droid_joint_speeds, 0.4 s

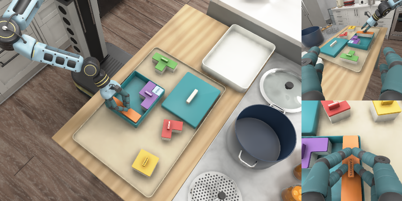R joints 51 82 -76 109 -141 36 -34, 540 -401 85, 69 -3 -73, -5 -100 0, 0, tips 19 -6 130, 19 7 131, -19 10 131, -19 -14 131. L joints -14 30 7 142 -100 61 -135, 395 99 250, 46 -85 -27, -89 -44 -15, 112, tips 19 66 131, 19 -66 131, -19 -66 131, -19 66 131. Torso joints 707. Base. Camera 889 -740 1065, -25 39 -89, 83 56 2

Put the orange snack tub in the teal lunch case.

[-0.01, -0.02, 0.00, -0.03, 0.00, -0.02, 0.00, 1.00, 0.000, 0.000, 0.000, 0.000, 0.000, 0.000, 0.000, 0.000, 0.000, 0.000, 0.000, 0.000, 0.00, 0.00, 0.00, 0.00, 0.00, 0.00, 0.00, 0.00, 0.000, 0.000, 0.000, 0.000, 0.000, 0.000, 0.000, 0.000, 0.000, 0.000, 0.000, 0.000, 0.000, 0.000, 0.000, 0.000]
